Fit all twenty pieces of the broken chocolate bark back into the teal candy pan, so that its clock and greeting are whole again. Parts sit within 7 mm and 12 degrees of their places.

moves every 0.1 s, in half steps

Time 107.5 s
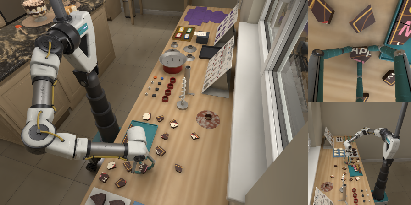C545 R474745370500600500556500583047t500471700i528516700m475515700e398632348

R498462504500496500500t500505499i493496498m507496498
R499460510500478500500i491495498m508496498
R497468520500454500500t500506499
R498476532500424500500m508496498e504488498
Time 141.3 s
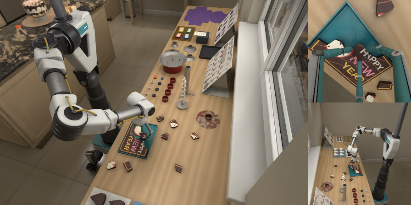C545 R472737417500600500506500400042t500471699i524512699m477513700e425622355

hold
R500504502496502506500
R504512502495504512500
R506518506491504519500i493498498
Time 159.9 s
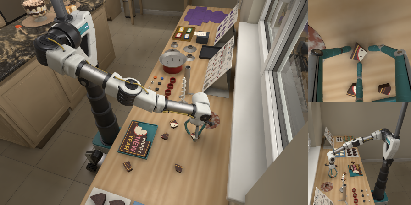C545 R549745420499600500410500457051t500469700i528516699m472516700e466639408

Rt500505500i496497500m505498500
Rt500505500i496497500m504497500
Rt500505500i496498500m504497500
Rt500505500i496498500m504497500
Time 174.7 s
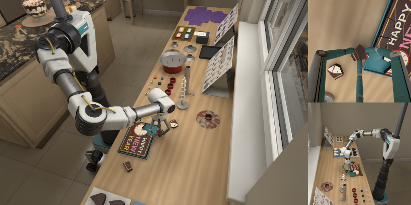C545 R496737423501600500417500556031t500478699i519511699m481511700e438630365

R415496521500616502500
R427500518500602500500
R443502515500580500500
R465502510500548500500
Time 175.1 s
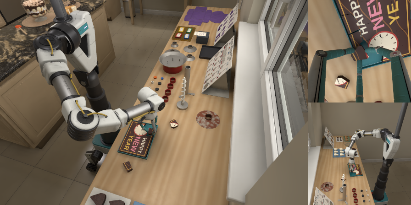C545 R484737425501600500461500592031t500478699i519511699m481511700e431633361

R482500505
hold
R498498502500502502500
hold
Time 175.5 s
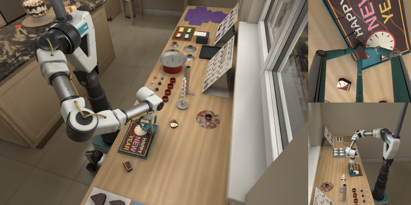C545 R483737425500600500467500594031t500478699i519511699m481511700e430634361

hold
R500504504496500502500
R502512506494500504500
R502516508490498509500
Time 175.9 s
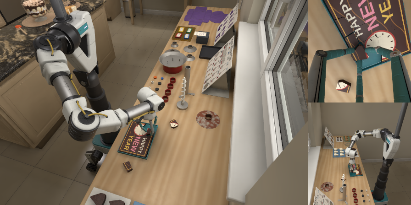C545 R483739426498600498467501594031t500478699i519511699m481511700e431634362

R504516508489500511500
R502510508489500511500
R502506506490500509500
R498500502492500506500
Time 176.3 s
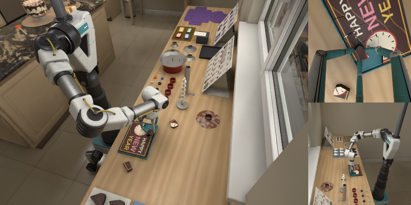C545 R483741426492599492466505594031t500478699i519511699m481511700e437636367

R496498496
R496498494
R496498494
hold
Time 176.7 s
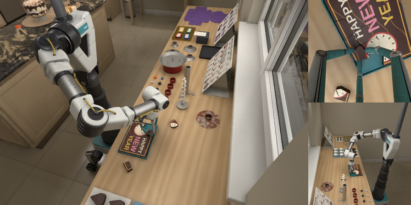C545 R483741425491599491466506594031t500478699i519511699m481511700e438636367

hold
R498498502
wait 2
Rt500502499i497498499m504497499
R498500502t500499500i500500501m500500501
Ri501501500m499501500
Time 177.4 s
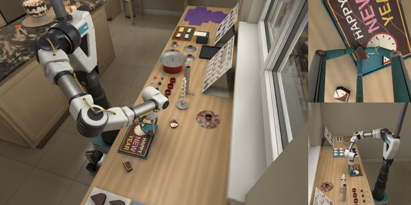C545 R483741425491599491466505594032t500477699i520512700m480511700e437636367

Rt500499500i501501500m499501500
R500494502t500498500i502501499m498501499
R500490502t500497500i503501500m498501500
R498484502504500496500t500492500i507504500m492504500
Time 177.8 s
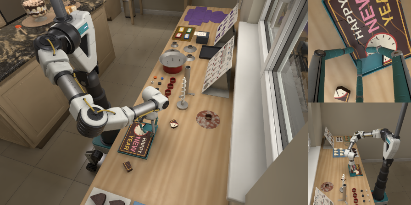C545 R483741424491599491466505594038t500474699i522513700m478513700e437636367

R500480502508496492500t500487500i511506500m489507500
R515480509510478491500t500484500i514508500m485508499e489484485
R535484520510456493500t500488500i511506500m489507499e510484501
R564488536510426497500t500493500e537488524
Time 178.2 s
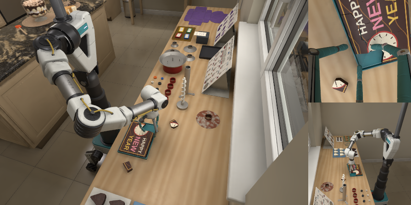C545 R485738426496600495456503590070t500458699i536521700m464521699e436634365

R585492547510402497500e552492539
R597494554508388498500m499500500
R599496556506384496500
R601500556504382496500
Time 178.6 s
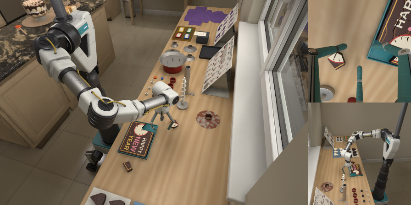C545 R503737436499600499408499540075t500456699i538522700m461522699e447633374

R599504554502384498500
R585510547502400498500
R568510538502422498500
R539508524500452498500
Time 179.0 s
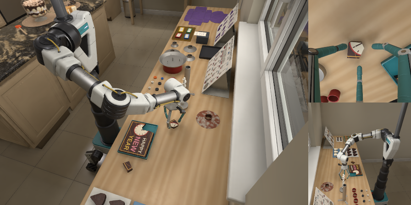C545 R517739443499600500401499489075t500456699i538522700m461522699e457634386

R517502511500476498500
R502500504
hold
hold
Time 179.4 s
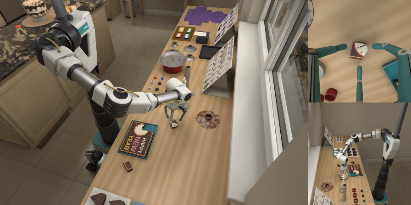C545 R519740444500600500402500478075t500456699i538522700m461522699e458634388

R498512500t500503500i497499500m502499500
R498524500t500505500i496497500m504498500
R498528502t500505500i496497500m504498500
R498522502t500505500i496497500m504498500
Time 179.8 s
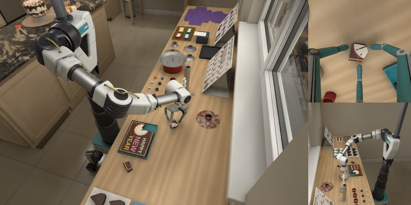C545 R519744444500600500402500478067t500460699i534519700m465520699e458636389

Rt500505500i495498500m504498500
R498504502t500505500i495498500m504498500
Rt500505500i495498500m504498500
Rt500505500i495497500m504498500
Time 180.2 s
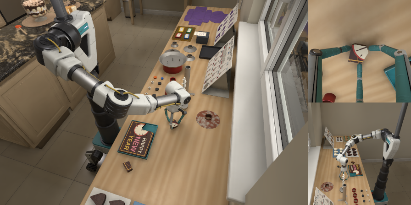C545 R519745443500600500402500478055t500467700i529517700m469518699e458637389

Rt500505500i495497500m504497500
R498494502t500505500i495497500m504497500
R498480502t500501500i498499499m501499500
R494462502500504500500t500505499i493495498m506497499
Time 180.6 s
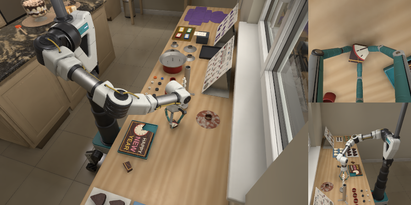C545 R519743444500600500402500478051t500469700i527516700m471517700e458636389

R472454500500518500500t500506498i492495497m508496498
R442458493500536500500t500507498i492495498
R399470488500558500500i492495498
R367480484500576500500
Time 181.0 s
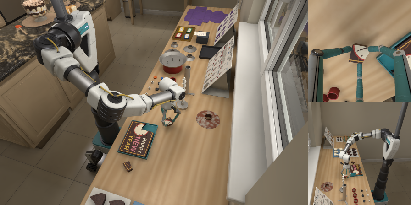C545 R508737442501600500400501502049t500470699i526516699m472517699e454633381

R349490483500588500500e427494420
R349498483500590502500
R369504486500578502500
R395506488500562502500
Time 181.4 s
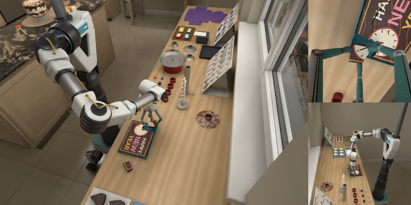C545 R486737439501600500411501545049t500470699i526516699m472517699e441633369

R438502494500538502500
R470500498
R492498502
hold
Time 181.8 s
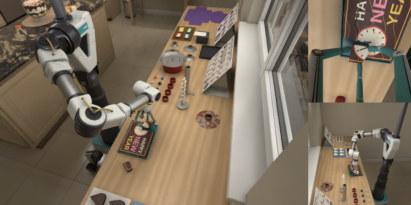C545 R478737438501600500420500560049t500470699i526516699m472517699e436634365

hold
R498506500
R498512498500498500500
R498516498
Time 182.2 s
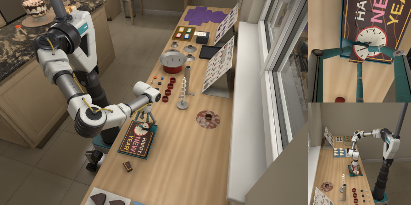C545 R478739438500600500419500559049t500470699i526516699m472517699e436634366

R498514500
R498510502
R496506502
R494502500
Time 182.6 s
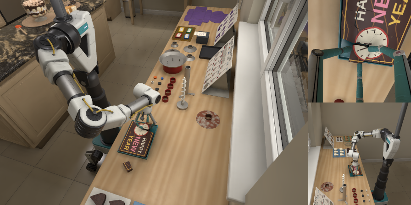C545 R478741438500600500419500559049t500470699i526516699m472517699e436636366

R492498498
R492498498
R494498498502500500500
R498498500504500506500
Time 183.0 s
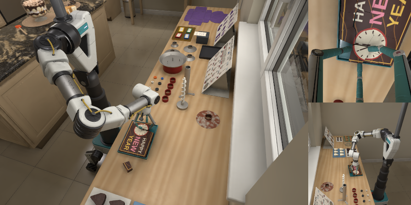C545 R476741437500600501419499559049t500470699i526516699m472517699e435636365

R502500498509500512500
R504500498509500518500
R506502498511500517500
R504500500509500514500
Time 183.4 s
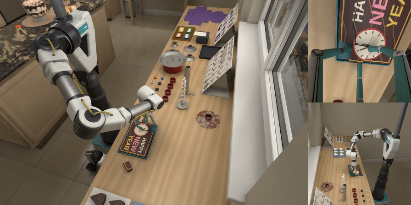C545 R477741437491599507420488559049t500470699i526516699m472517699e435636365

hold
hold
hold
Rt500504500i495495499m506497499
Rt500501500i498498500m502499500
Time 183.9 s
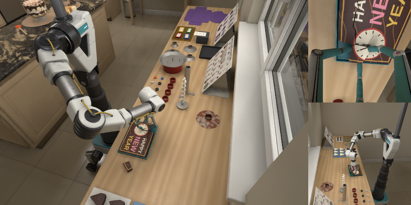C545 R477741437489599508420486558049t500470699i526516700m472517699e435637365

R498500502t500499500i500501500m499500500
Ri501501500m499501500
R498496502t500498500i502501500m498501500
R498490504498500500500t500498500i502501500m498501500
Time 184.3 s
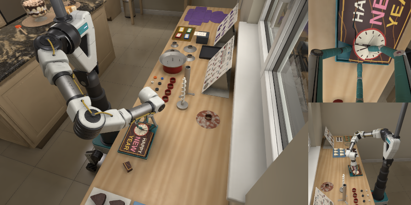C545 R477742437489599508420486558053t500468699i527517700m470518700e435637365

R498482504496500494500t500495500i505503500m496502500
R496478500493500490500i504502500m498501500e499478490
R487480479493492488500
R477484449493484490500
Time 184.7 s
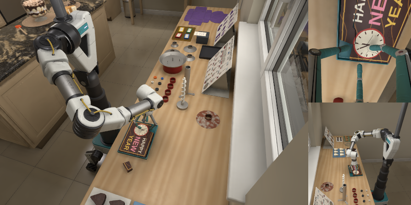C545 R476739436493600505419491558061t500463699i532519700m467519700e434634364

R461490412494474492500t500499500i501500500
R451490385496466492500
R444492369496460492500
R442494363498458494500
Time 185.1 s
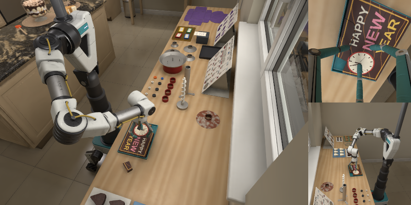C545 R469737417498600502409497542062t500463699i532519700m467519700e420628354

R444496363498458496500e379452447
R446498363498458496500
R446502363498460498500
R444506367498460498500
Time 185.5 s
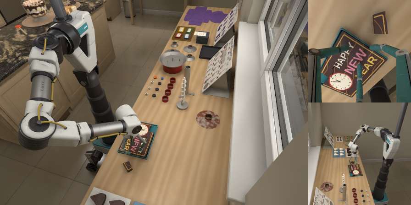C545 R460737393500600500402500518062t500463699i532519700m467519700e399620346

R451510385498466500500
R463510410498472500500
R479506447500482500500
hold
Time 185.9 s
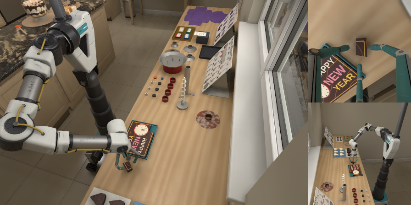C545 R453739375500600500400500500062t500463699i532519700m467519700e386617344

hold
hold
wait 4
R500498504
hold
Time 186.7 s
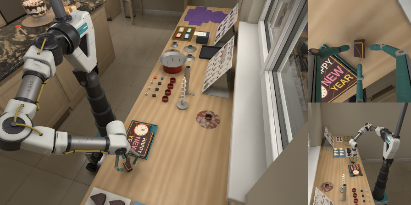C545 R453740375500600500400500499062t500463699i532519700m467519700e386617344

hold
hold
R498510502t500502500i497498500m503498500
R498522502t500505500i495497500m504497500
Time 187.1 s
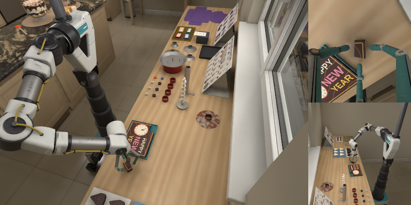C545 R453741375500600500400500499059t500463699i531518700m469518700e386617344

R498528500m504497500
R498522500t500505500i495497500m505497500
R498512502t500505500i495497500m505498500
Rt500505500i495497500m505498500
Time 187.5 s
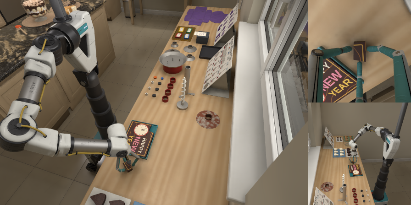C545 R453744375500600500400500499047t500469699i526515700m474515700e388619344

Rt500505500i495497500m505497500
R498498502t500505500i495497500m505497500
Rt500505500i495497500m505497500
R498494502t500500501i499499500m501500500
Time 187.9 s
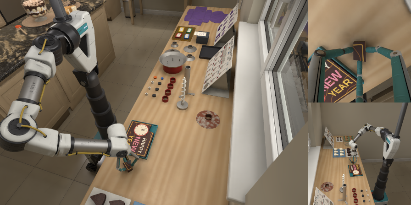C545 R453745375500600500400500499037t500475700i521512700m478513700e388619344

R498480502t500504499i494497498m506497498
R500464506498498500500t500505498i493496497m507496497
R509460520500482500500t500507498i492495498m507495498
R520466539500460500500i492495498e518490499
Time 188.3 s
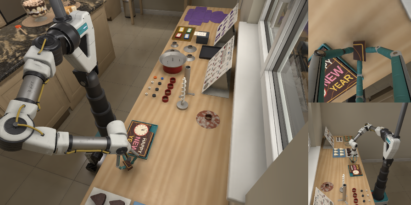C545 R454740376500600500400500494035t500475699i520512700m479512699e387618344

R534474564500432500500e546498503
R545480584500410500500e571502508
R551484593498398500500m507496498
R554488597500394500500m508496498
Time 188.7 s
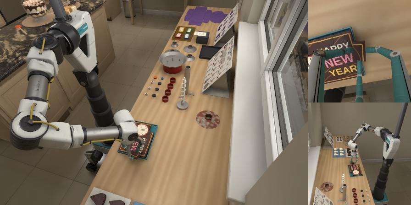C545 R462737390500600500417500444035t500475699i520512700m479512699e397618345

R554490597500394500500
R554494597500394500500i492494498
R554496597500394500500e598508534
R554498597500392500500e600504540
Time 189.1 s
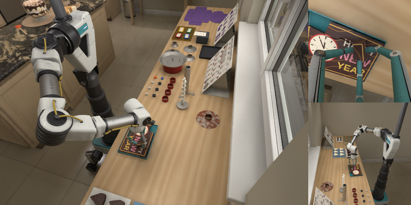C545 R470736404500600500459500409035t500475699i520511700m480512699e415620350

R554498597500392500500
R554500597500392500500
R552502597500394500500
R550502595500396500500
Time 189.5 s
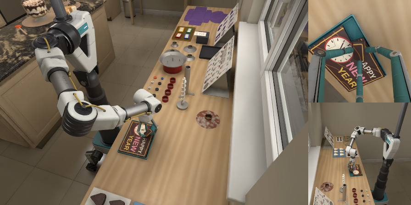C545 R481737423500600500531500405035t500475699i520511700m480512699e433621359

R543502584502410498500
R536502566502428498500
R520502541500456498500
R509500520500480500500
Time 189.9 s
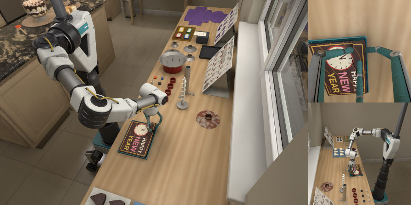C545 R487737433500600500565500424035t500475699i520511700m480512699e443623367

hold
hold
hold
hold
hold
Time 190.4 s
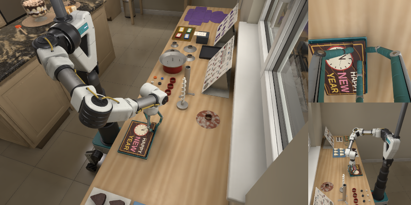C545 R487737433500600500566500425035t500475699i520511700m480512699e444623368

R500504500498502504500
R502512500498504508500
R504518502497504514500
R506518502495502516500
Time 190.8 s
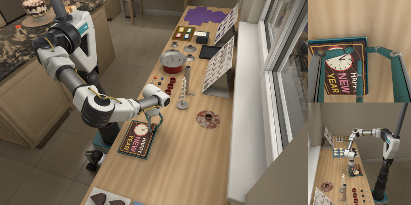C545 R487740433494600499564503423035t500475699i520511700m480512699e445624369

R506510504495500516500e526508527
R502504504497500514500e521506523
R500500502
R496500500
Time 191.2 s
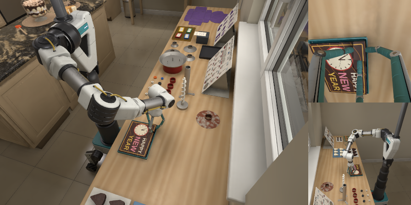C545 R487741433487599497564506423035t500475699i520511700m480512699e449625373

R494498500i492494497m506496498
R494498500
hold
hold
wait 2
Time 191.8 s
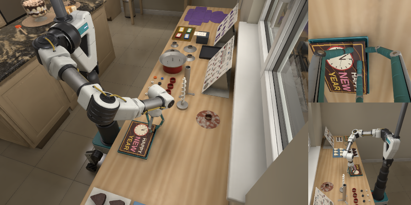C545 R486741432487599497564506423035t500475699i520511700m480511699e449625373

hold
R498498500
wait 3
R498498502t500505499i494496498m504497499
R498500502t500502500i498499500m502499500
Rt500499500i501500500m499500500
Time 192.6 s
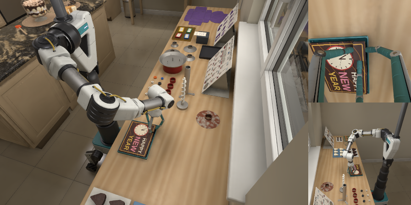C545 R486741432487599497564506423035t500475700i521511700m479512700e449625373

Rt500499500i501501500m499501500
R498496502t500498500i502501500m498501500
R498490502t500498500m498501500
R498484502500500494500t500494500i506503500m495503500
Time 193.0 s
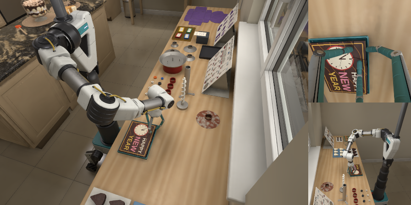C545 R486741432487599497564506423040t500473700i523513700m478513700e449625373

R496476498501500488500t500489500i510506500m490506500
R489462475501502488500t500487500i512507500m488507500
R481448445501502490500
R470442404501504490500t500496500
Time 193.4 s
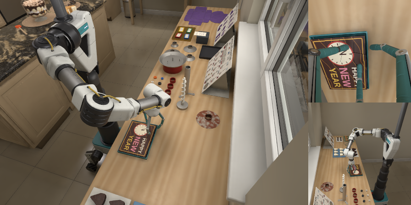C545 R485736428493600498564503423067t500459700i534519700m466519700e443621367

R463442374501506490500
R458448356502508492500m499501500e365456412
R455452352502508494500e363458426
R457458352502508496500e366462440
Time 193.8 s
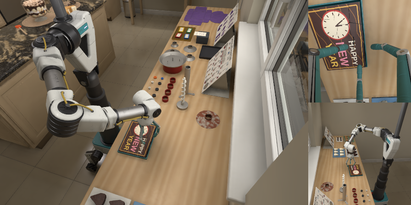C545 R479727405499600500561500420069t500459700i535520700m464520700e422613352

R457460352500508498500
R459464352500508498500
R460466356498508500500
R463472376498506500500
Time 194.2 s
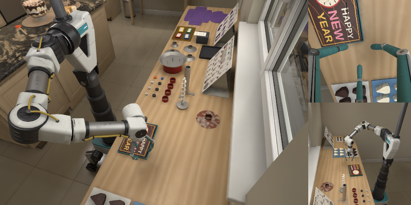C545 R472721379500600500557500418069t500459700i535520700m464521700e400609345

R470476404
R483486443500502500500
hold
R498496496
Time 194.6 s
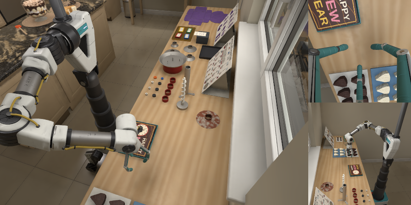C545 R468718366500600500555500417069t500459700i535520700m464521700e390608343

hold
hold
hold
hold
